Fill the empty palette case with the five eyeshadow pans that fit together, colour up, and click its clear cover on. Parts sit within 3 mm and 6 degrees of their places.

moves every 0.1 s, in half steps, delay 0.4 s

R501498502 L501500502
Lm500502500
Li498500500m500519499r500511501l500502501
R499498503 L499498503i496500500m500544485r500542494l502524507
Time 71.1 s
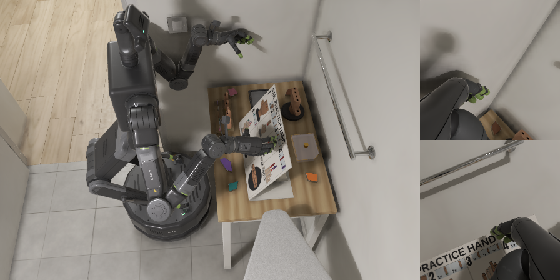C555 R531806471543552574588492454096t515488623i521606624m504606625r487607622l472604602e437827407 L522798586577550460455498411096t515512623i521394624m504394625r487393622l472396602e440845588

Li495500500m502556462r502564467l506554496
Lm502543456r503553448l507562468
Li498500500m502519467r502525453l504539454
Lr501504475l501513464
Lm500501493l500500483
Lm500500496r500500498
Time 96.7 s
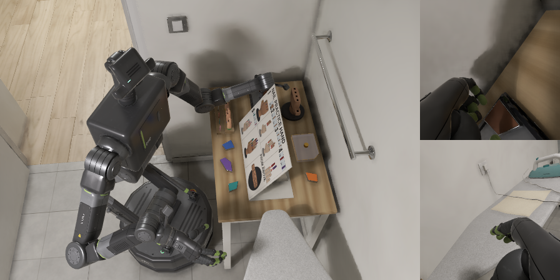C555 R486805366577552537548492412096t515488623i521606624m504606625r487607622l472604602e372827365 L544872588483598506481503402032t516485608i516420609m507456574r490460566l479460559e472843549

L465462501514526479500
L468464500519526481500
L470468497522526483500
L472470496524524482500
L468470498524524484500
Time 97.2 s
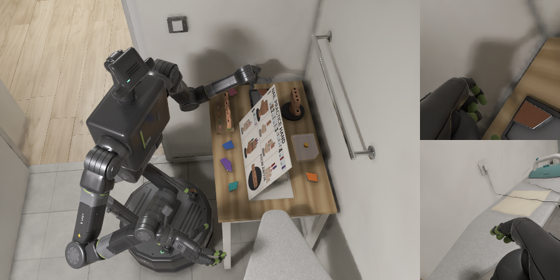C555 R486805366577552537548492412096t515488623i521606624m504606625r487607622l472604602e372827365 L535859591504599514461515409032t516485608i516420609m507456574r490460566l479461559e454847555

L464468499524528488500
L462470500521530493500e409470531
L463474501516530503500
L465482503511528515500
L471490501505526523500
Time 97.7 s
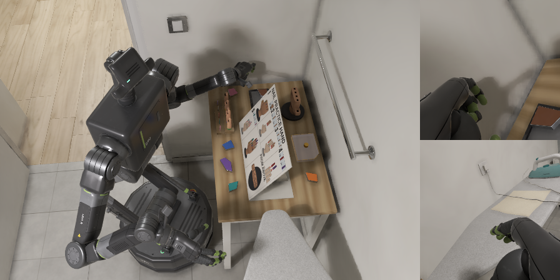C555 R486805366577552537548492412096t515488623i521606624m504606625r487607622l472604602e372827365 L527850591524592531446539425032t516485608i516420609m507456574r490460566l479461559e432847558

L473500496501524529500
L476510491496520533500
L476518491494518533500
L476534497491518532500
L475552506489516531500e486464530
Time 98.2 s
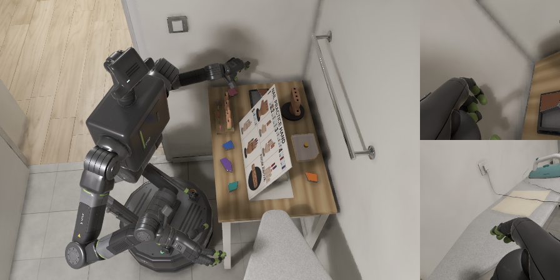C555 R486805366577552537548492412096t515488623i521606624m504606625r487607622l472604602e372827365 L517845591523591534425539446032t516485608i516420609m507456574r490460566l479461559e414837568

L478566511488514529500
L481572514488510523500
L487570512490506516500
L492562509495504510500
L497542503497502505500
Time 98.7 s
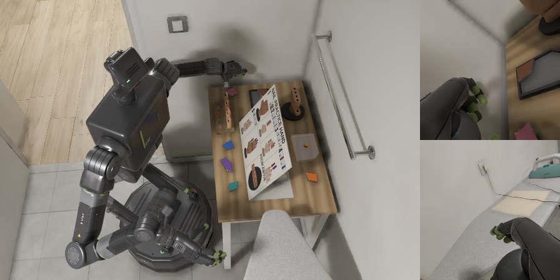C555 R486805366577552537548492412096t515488623i521606624m504606625r487607622l472604602e372827365 L510854591501597525410512458032t516485608i516420609m507456574r490460566l479461559e412828578

hold
hold
L502498499
hold
L502502499
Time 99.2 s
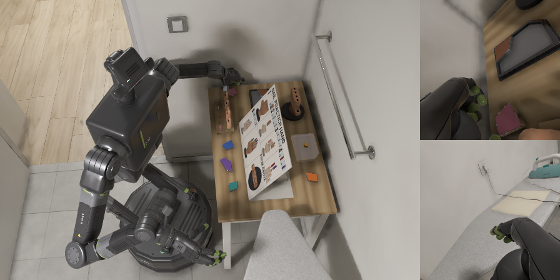C555 R486805366577552537548492412096t515488623i521606624m504606625r487607622l472604602e372827365 L507870593491598520408500462032t516485608i516420609m507456574r490460566l479461559e410827579

L502516499
L502532499
L502536499
L502528499
L502518499
L501514497
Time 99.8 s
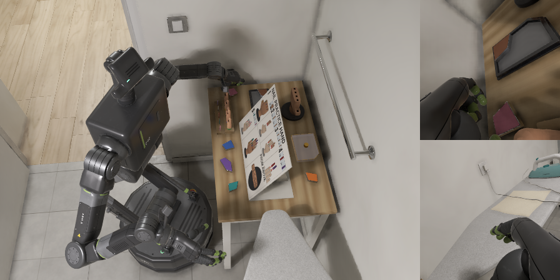C555 R486805366577552537548492412096t515488623i521606624m504606625r487607622l472604602e372827365 L507872593492598520408500461032t516485608i516420609m507456574r490460566l479461559e410827578

hold
hold
hold
Lt500496498i500505498
hold
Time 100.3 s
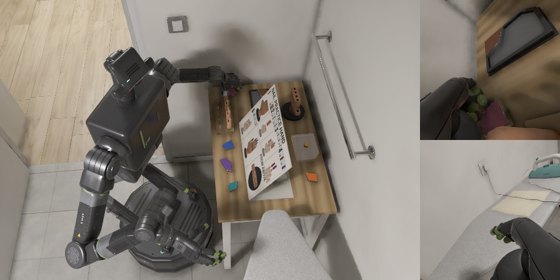C555 R486805366577552537548492412096t515488623i521606624m504606625r487607622l472604602e372827365 L507878593492598520408500461032t516485608i516420609m507456574r490460566l479461559e410829576

hold
Lt501495500i501505500
Lt501496500i501505500
hold
Lt500499500i500502500
Lt500500499i500502499
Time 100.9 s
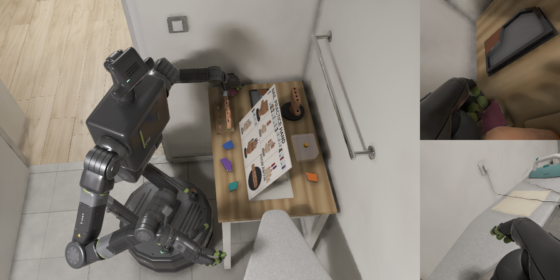C555 R486805366577552537548492412096t515488623i521606624m504606625r487607622l472604602e372827365 L507878593492598520408500461026t516481606i516425607m507456574r490460566l479461559e410829576

Lt500497499i501505498m500500497r500500497l500499498
Lt500495498i501507497l501500497
Lt500498500i500503500m500500497r500500497l501499497
Li500502500m500500497r500500497l501499498
Lm500500497l500499498
Lt501495499i501506499m500500497r500499498
Lm500500498r500499498l500500498
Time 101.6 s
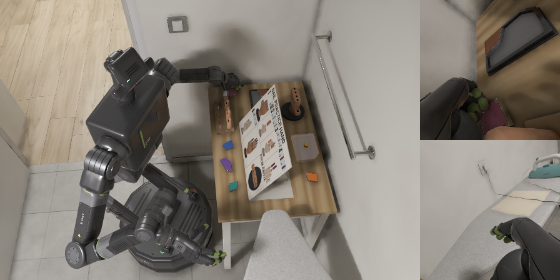C555 R486805366577552537548492412096t515488623i521606624m504606625r487607622l472604602e372827365 L507878593492598520408500461020t517478606i517430607m507456571r490460564l479461558e410829576

L503498501m500500498
L510482499501500497500t500494498i501507498r500499498
L520462496501502496500t500493498i501508498l500499499
L541448489503504491500t500492497i501508497m500499499r500499498l500499499e523494518
L556446486502504487500
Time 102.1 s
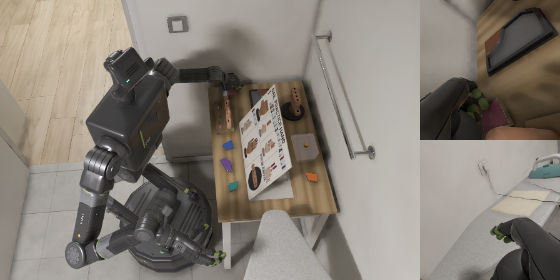C555 R486805366577552537548492412096t515488623i521606624m504606625r487607622l472604602e372827365 L507878593492598520408500461020t517478607i517430607m507456567r490459560l479460554e410829576

L573450485502506480500t501491497i502510496m500499498r499499498l500499499
L577460484501506477500
L574484470503504478500
L566504456505502484500
L556512459508502504500
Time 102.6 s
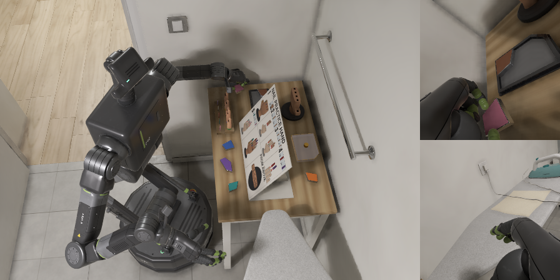C555 R486805366577552537548492412096t515488623i521606624m504606625r487607622l472604602e372827365 L516867591500598521407508464020t517478607i517430608m507455565r490458558l478459553e415829579

L546506475505502522500t500491497m500500499r500499499l500500499
L532502502499510530500
L516506522492518528500
L504520526491516518500
L501532516494510508500
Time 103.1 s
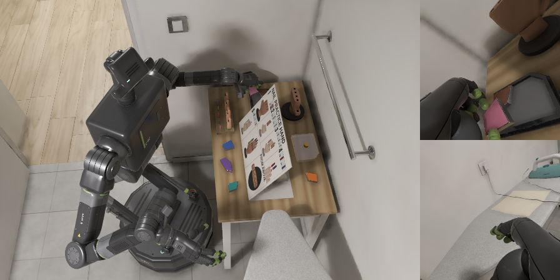C555 R486805366577552537548492412096t515488623i521606624m504606625r487607622l472604602e372827365 L533865583509596525407517467020t517478607i517430608m507455564r490458557l478458552e427835576

L500526506
hold
hold
hold
hold
